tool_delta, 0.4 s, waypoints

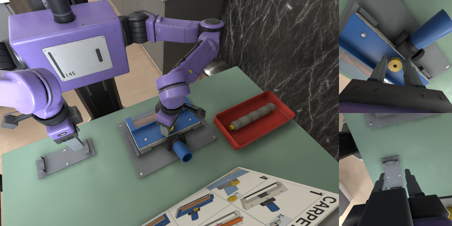R -248 477 224, 0 100 0, 48 0 -88, 47. L 26 542 303, 0 100 0, -47 0 -88, 42. Base. Camera 599, 4 83 56, 100 -5 0

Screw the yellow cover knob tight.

R500500500 L500500500500500385500 B500500500
